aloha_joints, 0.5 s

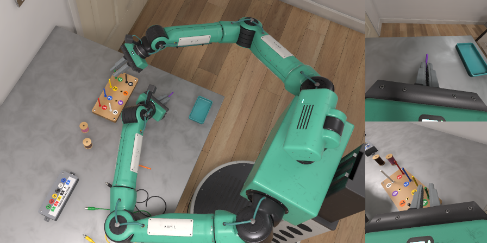R joints 68 32 -64 85 -97 46 -16, 760 -52 66, 45 70 -55, 84 -54 0, 14. L joints 71 28 -79 97 -70 51 -47, 550 -74 19, -16 -79 -59, -98 19 0, 4. Torso joints 551. Camera 264 551 1457, 12 -37 -92, -87 -49 8
[1.244, 0.496, -1.385, 1.694, -1.224, 0.887, -0.814, 0.03, 1.185, 0.561, -1.113, 1.478, -1.696, 0.804, -0.273, 0.12, 0.551]

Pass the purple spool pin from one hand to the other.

[1.277, 0.584, -1.328, 1.774, -1.223, 0.790, -0.622, 0.00, 1.283, 0.607, -1.050, 1.497, -1.539, 0.987, -0.123, 0.14, 0.551]
